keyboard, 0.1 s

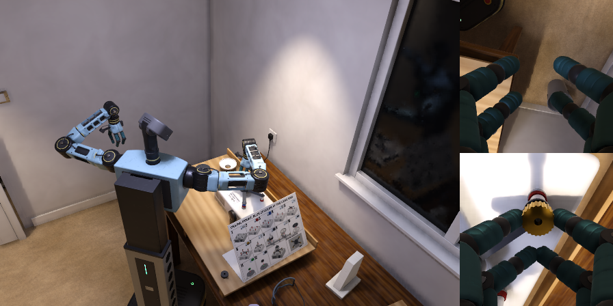R 135 1373 1615, 0 100 1, 63 0 78, 21, tips 19 -17 131, 19 20 131, -19 6 127, -19 -6 127. L -616 1207 1692, 0 100 0, -70 0 71, 28, tips 19 22 131, 19 -22 131, -19 -21 131, -19 21 131. Base. Camera 1607, 2 60 80, 100 -3 0

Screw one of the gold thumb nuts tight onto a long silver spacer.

R> a4 s1 e12 x15
